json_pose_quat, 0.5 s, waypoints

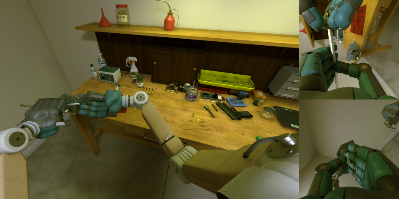R 627 27 297, 41 91 0, 26 -12 -96, 2, tips 0 -20 181, 43 8 183, 14 8 183, -14 8 183, -43 8 183. L 670 139 250, 81 -36 -45, -42 18 -89, 0, tips 0 -29 148, 43 -48 185, 14 -48 185, -14 -48 185, -43 -48 185. Camera 96 -39 694, 67 -36 -65, -46 -89 0
{"right": {"position": [0.627, 0.027, 0.297], "rotation": [0.662, -0.707, 0.046, -0.244], "gripper": 0.002, "thumb": [0.000, -0.020, 0.181], "index": [0.043, 0.008, 0.183], "middle": [0.014, 0.008, 0.183], "ring": [-0.014, 0.008, 0.183], "little": [-0.043, 0.008, 0.183]}, "left": {"position": [0.670, 0.139, 0.250], "rotation": [0.284, -0.465, 0.715, -0.438], "gripper": 0.000, "thumb": [0.000, -0.029, 0.148], "index": [0.043, -0.048, 0.185], "middle": [0.014, -0.048, 0.185], "ring": [-0.014, -0.048, 0.185], "little": [-0.043, -0.048, 0.185]}}

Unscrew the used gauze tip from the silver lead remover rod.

{"right": {"position": [0.623, 0.029, 0.292], "rotation": [0.447, -0.632, -0.318, -0.547], "gripper": 0.001, "thumb": [0.000, -0.013, 0.180], "index": [0.043, 0.014, 0.183], "middle": [0.014, 0.014, 0.183], "ring": [-0.014, 0.014, 0.183], "little": [-0.043, 0.014, 0.183]}, "left": {"position": [0.669, 0.139, 0.249], "rotation": [0.286, -0.465, 0.716, -0.436], "thumb": [0.000, -0.034, 0.146], "index": [0.043, -0.037, 0.184], "middle": [0.014, -0.037, 0.184], "ring": [-0.014, -0.037, 0.184], "little": [-0.043, -0.037, 0.184]}}
